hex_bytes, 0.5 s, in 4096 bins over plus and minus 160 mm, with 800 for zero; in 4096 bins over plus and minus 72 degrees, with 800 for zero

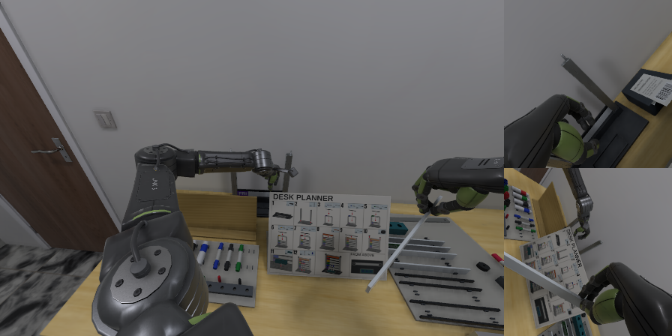R 357 257 263, 19 96 19, -55 -5 84, 0, tips 15 40 124, 24 53 126, 6 54 125, -10 43 56, -22 42 51. L 85 467 614, 1 99 13, -38 13 -92, 22, tips 15 -28 124, 24 -66 125, 6 -65 125, -10 -40 65, -22 -39 59. Base. Head 56 32. Camera 679, 0 53 85, 100 0 0

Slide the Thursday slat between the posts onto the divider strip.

7A49337C07F37DE7CBFFF800800800800800800800800800800800800800800800B9991D22587F7EBB42C47800800800800800800800800800800800800800800800800800800800800
